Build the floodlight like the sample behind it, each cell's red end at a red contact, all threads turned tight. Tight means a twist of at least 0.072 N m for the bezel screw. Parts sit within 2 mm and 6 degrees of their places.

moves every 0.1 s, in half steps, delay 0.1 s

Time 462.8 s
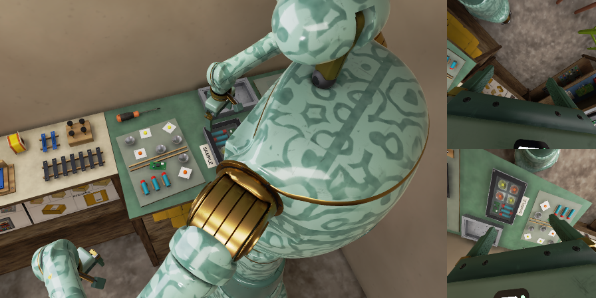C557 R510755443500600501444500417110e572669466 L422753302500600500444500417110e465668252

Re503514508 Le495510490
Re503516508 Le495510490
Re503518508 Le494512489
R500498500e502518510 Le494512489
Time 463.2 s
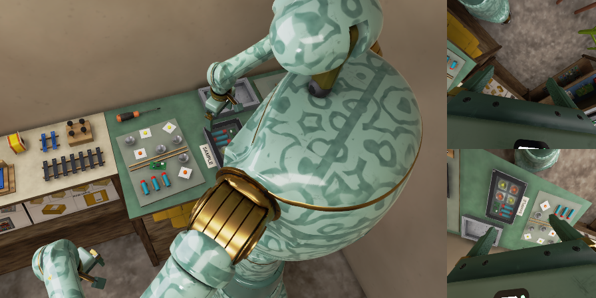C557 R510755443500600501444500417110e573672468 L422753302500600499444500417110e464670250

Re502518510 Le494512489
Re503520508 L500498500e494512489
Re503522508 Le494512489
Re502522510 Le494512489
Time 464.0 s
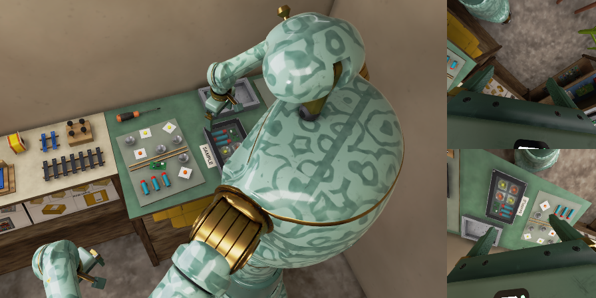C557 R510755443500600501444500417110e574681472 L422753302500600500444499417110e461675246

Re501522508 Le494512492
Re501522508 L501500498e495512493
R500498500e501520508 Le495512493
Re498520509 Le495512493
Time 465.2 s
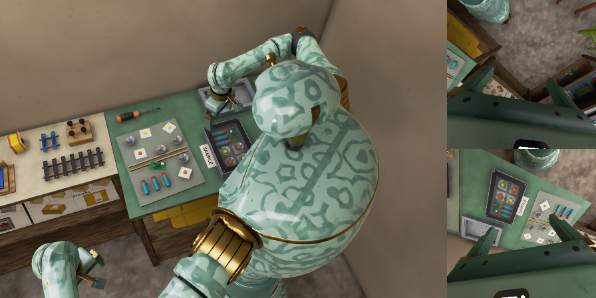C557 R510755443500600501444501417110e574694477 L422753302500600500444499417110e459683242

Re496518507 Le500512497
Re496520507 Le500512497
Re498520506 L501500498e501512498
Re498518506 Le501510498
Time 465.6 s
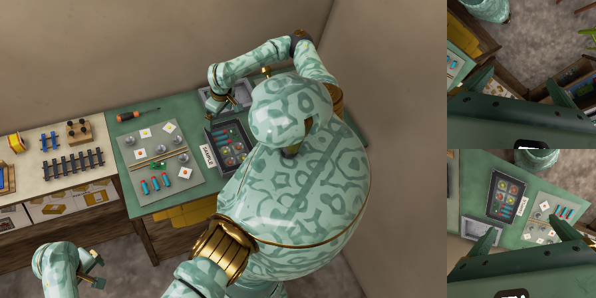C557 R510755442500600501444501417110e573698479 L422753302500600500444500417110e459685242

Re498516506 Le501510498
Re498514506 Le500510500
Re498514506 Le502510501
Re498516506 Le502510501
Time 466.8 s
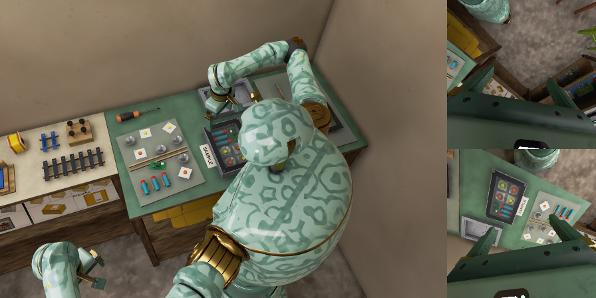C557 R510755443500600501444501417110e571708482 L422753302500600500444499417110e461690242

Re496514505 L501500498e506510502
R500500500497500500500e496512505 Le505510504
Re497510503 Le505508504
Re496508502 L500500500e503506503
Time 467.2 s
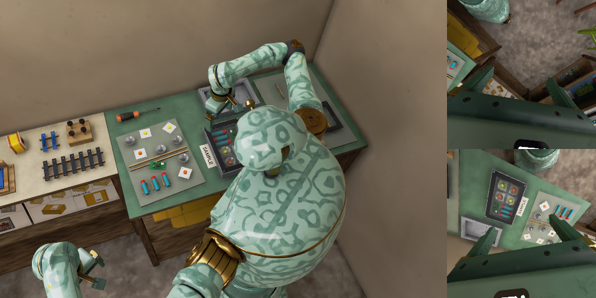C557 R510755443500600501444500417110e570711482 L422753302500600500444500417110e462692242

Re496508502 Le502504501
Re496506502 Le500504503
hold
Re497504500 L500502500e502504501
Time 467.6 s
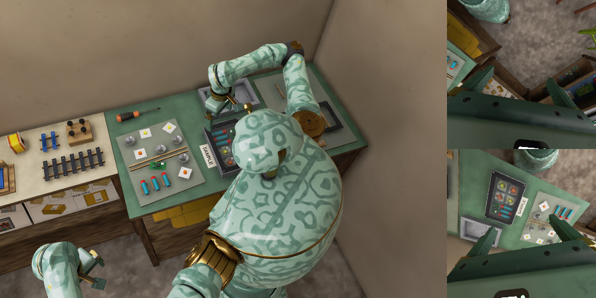C557 R510755443500600500444500417110e570712483 L422753302500600500444500417110e463693242

hold
hold
hold
hold
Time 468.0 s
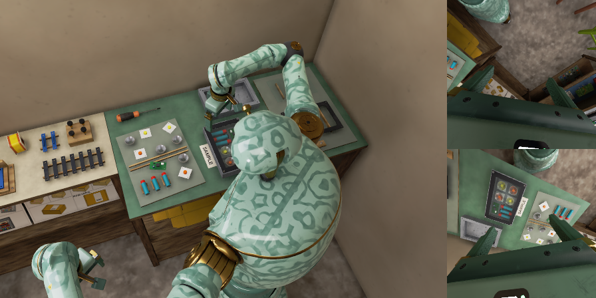C557 R510755443500600500444500417110e569713483 L422753302500600500444500417110e463694243

R475498495500494500460 L480498514
R447492491500486500460 L455494530e457508532
R424482490500482500460 L436492540e453468555
R417472489500480500460 L427486548e454446569
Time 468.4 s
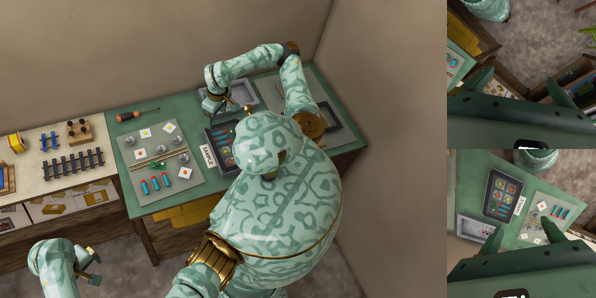C557 R505754442500600500448500414070e564713483 L418753305500600499443499417110e458695246

R414462487502480501470 L420474556e452444580
R405450484502478501500 L412468562502498501500e450450594
R394440485499474502500 L402466568e449458609
R390436484499474502500 L396468572502500501500e448474616
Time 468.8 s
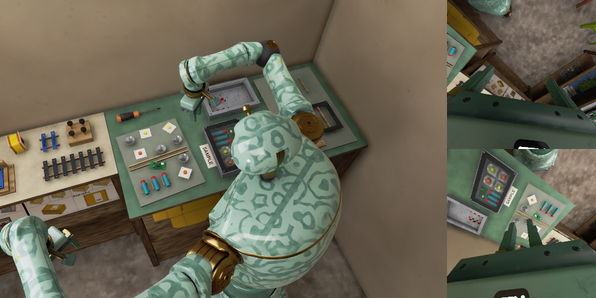C557 R487747439500600501461501408023e545708478 L401748315501600499444500417110e448683262

R390440484500474503500 L403472570e450502604
R388444483500472503500 L421480558e455522586
R394456482500474503500 L446492538e469526558
R410472485500478503500 L473496516e486514525
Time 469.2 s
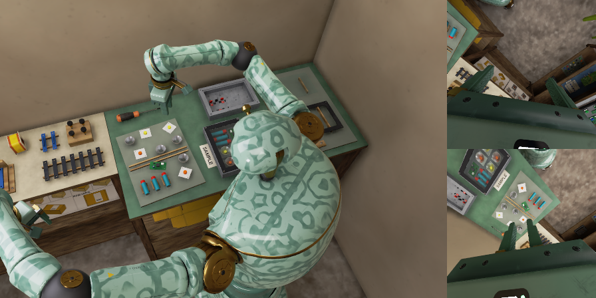C557 R463734435501600500480500402023e525702466 L382743329502600499444500417110e437682284

R437488491502484501500e454486450 Le496506505
R471496496 L502496501
hold
L502498501
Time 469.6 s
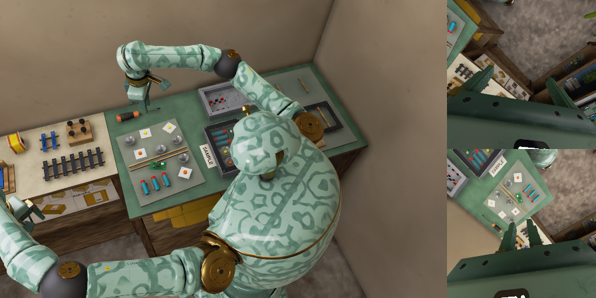C557 R449731432501600500492500400023e515698454 L378743331501600500444500417110e435684287

hold
hold
hold
L503498497
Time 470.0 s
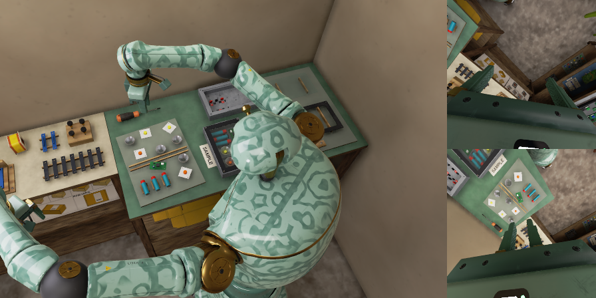C557 R449731433500600500492500400023e515699455 L378743331501600500444500417110e435684287

hold
hold
hold
R500500500 L500500500
R500506500 L500506500
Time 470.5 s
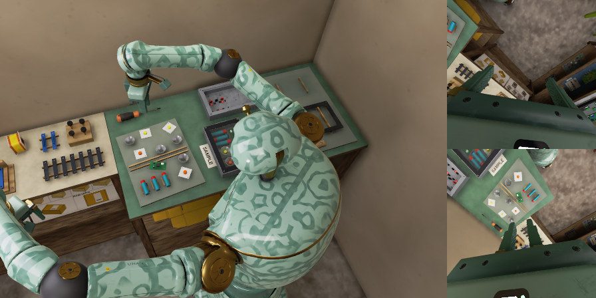C557 R449731433500600500491500400023e515699455 L378743331501600500444500417110e436684287

R500516500e505500504 L500516500e500508503
R500524500e505504507 L500526500e500516503
R500532500e503514508 L502532501e500524503
R500538500e502524510 L502538501e499530502
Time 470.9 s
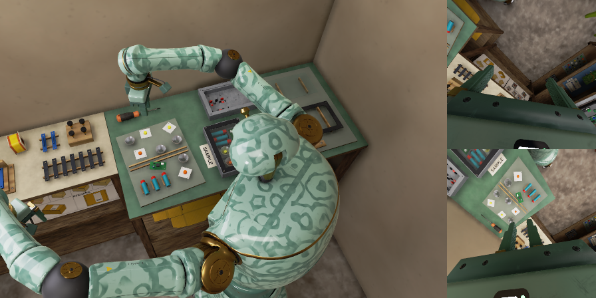C557 R449735433500600501491501400023e515699455 L378747331501600500444500417110e435686287

R500546500e501532511 L500548500e496538499
R500552500e500536513 L500554500e494540498
R500554500e498538514 L500554500e494540498
R500548500e497538513 L501548498e494540498
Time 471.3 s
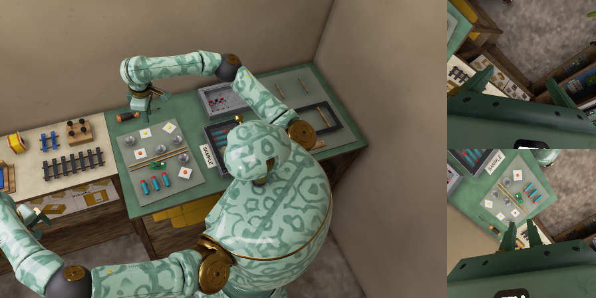C557 R449746433500600501492501400023e515706458 L378758331501600500444500417110e435694287

R500544500e498536511 L500544500e494540498
R501544498498500499500e497536513 L500544500e494540498
R501542498e497536513 L501542498e494540498
R500546500e497538513 L503544500500500497500e494542498
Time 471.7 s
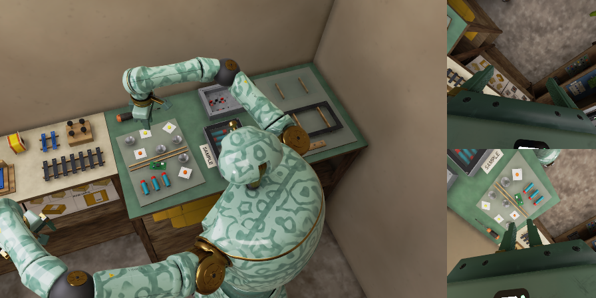C557 R449755433501600500492500400023e515714460 L378768331500600500444500417110e434702287

R500542500e497538513 L502542501e494542498
R500542500e497538513 L500544500e494540498
R501540498e497536513 L501542498e495538496
R501544498e495538515 L501544498e494540495
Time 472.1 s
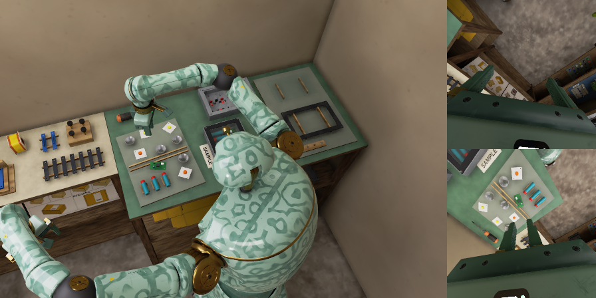C557 R449765433501600500492500400023e514722463 L378777331502600500444500417110e432711286

R501540498e497534513 L500538500e495538496
R502540501e497534513 L500540500e495538496
R502542501e495536515 L502542501e495540496
R500546500e495538515 L503546500e494542495
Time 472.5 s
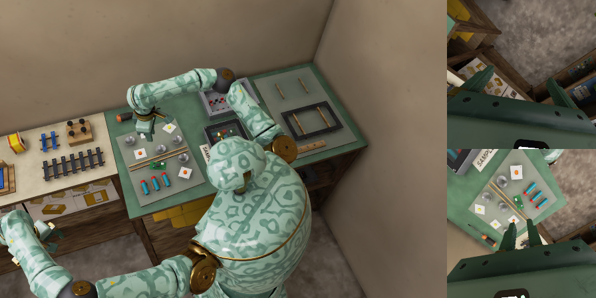C557 R449774433501600500492500400023e513729466 L377786331502600500444501417110e431719285

R501542498e494536513 L501542498e494540495
R501538498e494534513 L501538498e495538496
R501538498e494534513 L501538498e495538496
R501542498e494536513 L502542501e495540496
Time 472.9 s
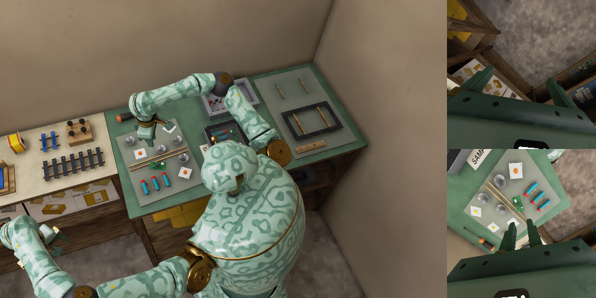C557 R449783433501600500492500400023e511737468 L378795331502600500444500417110e430727284

R500542500e495536515 L500542500e495540496
R503540500e494536513 L501542498e495542496
R501542498e494536513 L503542500e495542493
R501538498e495532512 L503538500e495538496
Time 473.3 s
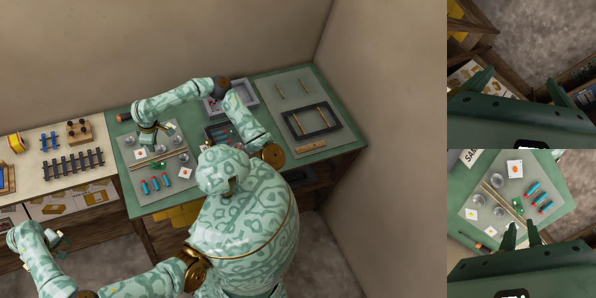C557 R449792433501600500492500400023e510744471 L378804331501600500444500417110e429736283

R501538498e495530512 L501536498e497536497
R504540498e494532513 L501538498e498538496
R503538500e495532512 L503540500e498538496
R501532498e497528510 L503534500e501536496
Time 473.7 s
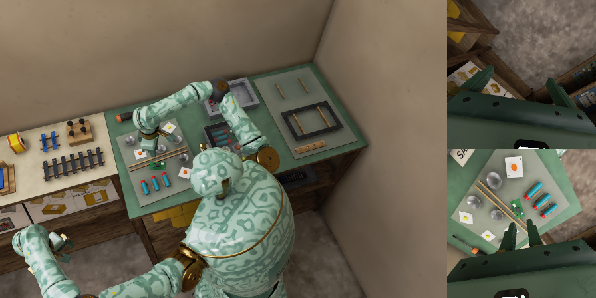C557 R449801433501600500492500400023e509751474 L378813331501600500444500417110e429744282

R503522497e496522507 L503524500502500501500e503530497
R503514497502500501500e499512504 L503514497e504518498
Re503500503
R504500498
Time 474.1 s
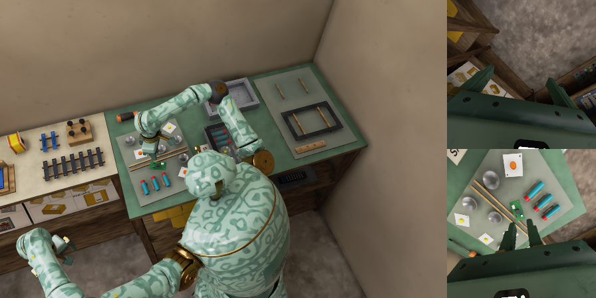C557 R449805433500600501491501400023e508756475 L378817331501600500444501417110e429750281

hold
hold
hold
R500502500500496500500
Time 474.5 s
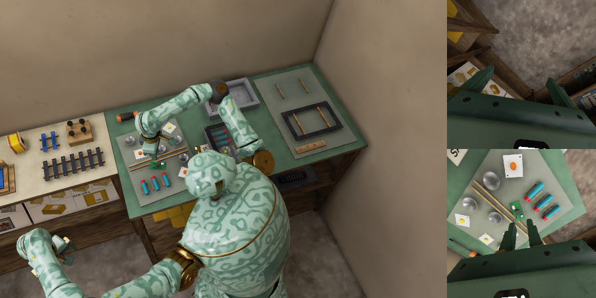C557 R449805433500600501491501400023e508755475 L378817331501600500444501417110e429750281

R500504500500478500500
R502508501502456501500
R502514504502430501500
R502516504502412501500
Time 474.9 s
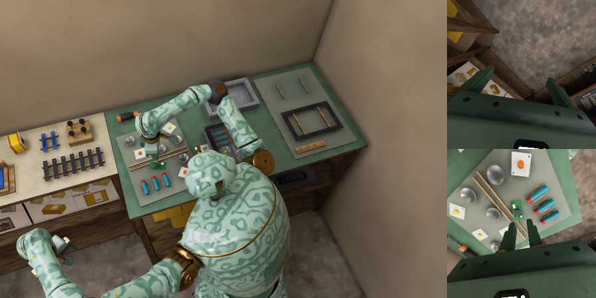C557 R449806433500600501514501401023e507757476 L378817331501600500444501417110e429750281

R499518504503402503500
R499518504504398501500
R499520504506398500500
R500520503506398500500
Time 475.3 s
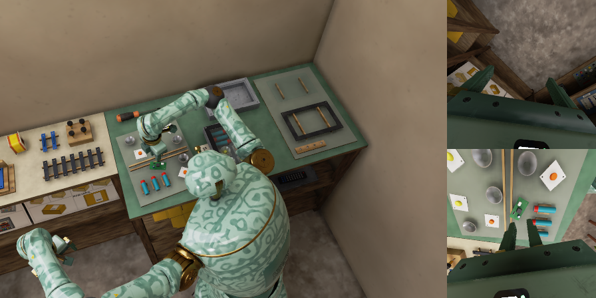C557 R449810434498600502575503434023e504768479 L378817331501600500444501417110e429750281

R502520504506398500500e483560507
R502518504506398500500e488552505
R499518504506398500500e495532503
R499518504507398498500e497522503
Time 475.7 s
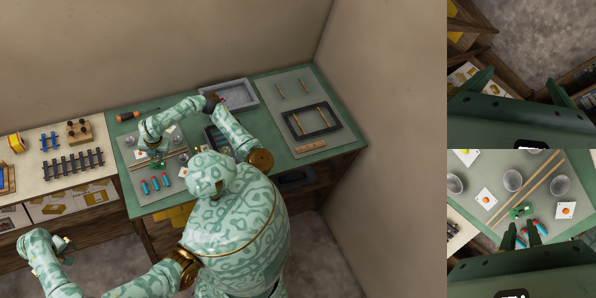C557 R449814435497600504600503503023e501779481 L378817331501600500444501417110e429750281

R500518503507398498500e499520504
R500518503507398498500e500516503
R499518504507398498500e502518504
R502516504508398497500e500520503
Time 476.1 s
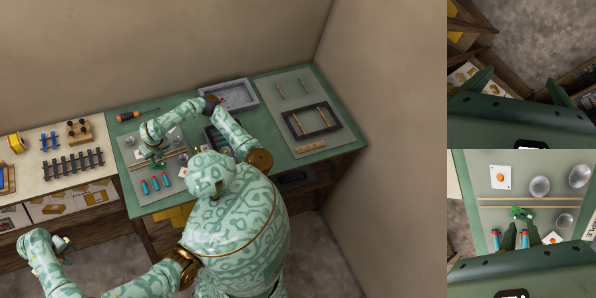C557 R448818436495600506572500569023e501783481 L378818331501600500444501417110e429750281

R502518504508404497500e500518503
R500514503507414498500e502512501
R500510503505434497500e499518502 L503498500
R502506501504454498500e497514500
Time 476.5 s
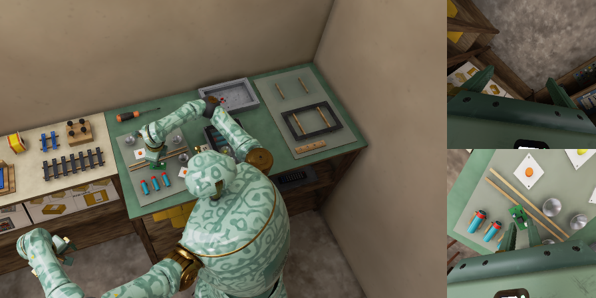C557 R448821436493599507514494599023e501786482 L378817331501600500444501417110e429750281

R500504500501474498500
hold
hold
hold
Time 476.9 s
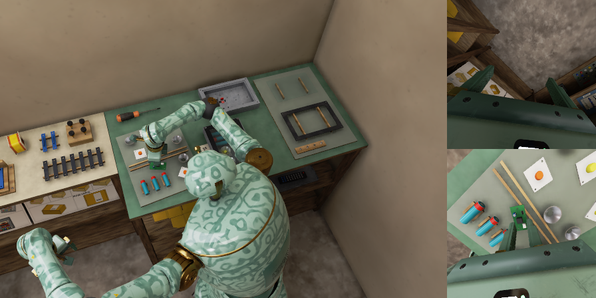C557 R448822436493599507498493600023e501789482 L378817331501600500444501417110e429750281

R501516498507500501500
R503530497514500502500
R503538497
R503536497
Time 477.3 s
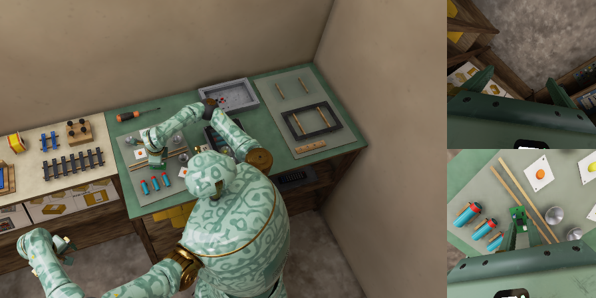C557 R448826436492599513498487599023e500790482 L378817331501600500444501417110e429750281

R501528498
R501518498
hold
R502502501
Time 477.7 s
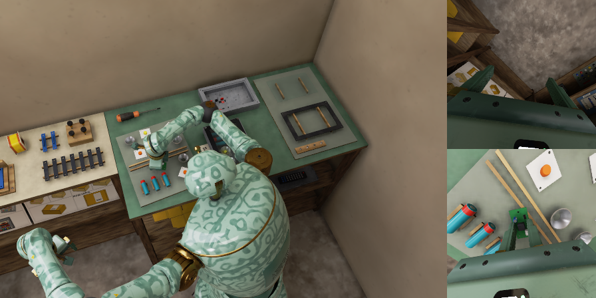C557 R448831436492599513498486599023e500794482 L378817331501600500444501417110e429750281

hold
R502502501500500500485
hold
hold
hold
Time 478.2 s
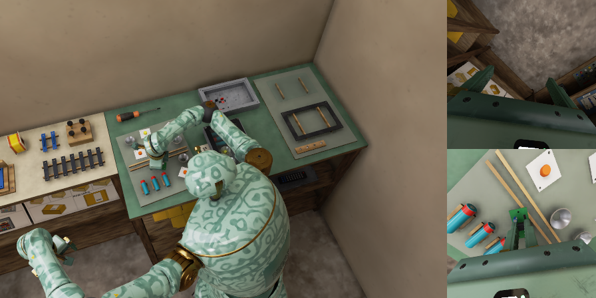C557 R448831436491599514498486599013e500794482 L378818331501600500444501417110e429750281

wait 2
R503474500500502500504
R506448505500506500500
R519430527497524503500
R535434554493546505500
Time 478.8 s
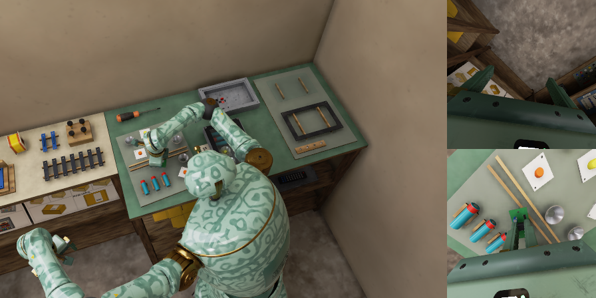C557 R449824437492599514502486599013e500789482 L378818331501600500444501417110e429750281

R553450585490570505500
R567472606490586505500
R574486616489594506500
R575494618489598506500
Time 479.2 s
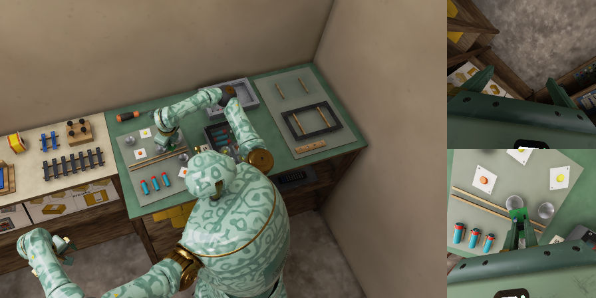C557 R460816456494599511552494585013e518779491 L378818331501600500444501417110e429750281

R575500618490600505500
R575500618492598503500
R574500619493598502500
R574500619493600502500
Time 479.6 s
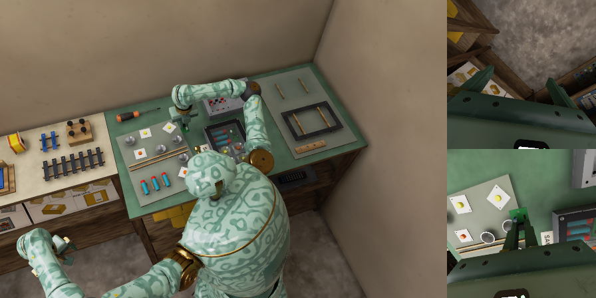C557 R475815481496600507595502531013e543778497 L378817331501600500444501417110e429750281

R576500621494600500500
R574500619494598500500
R574500619496598499500
R575504618496598499500
